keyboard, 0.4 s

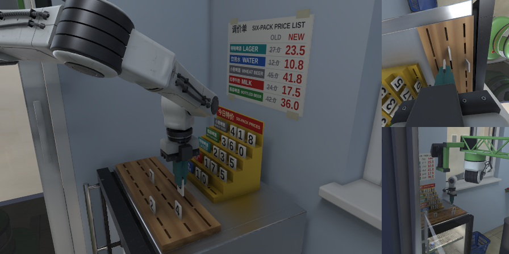R -34 372 688, -1 100 0, -89 0 -46, 4. Base. Camera 492, 0 30 95, 100 1 0

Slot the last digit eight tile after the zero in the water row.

> d60 f19 w57 x4
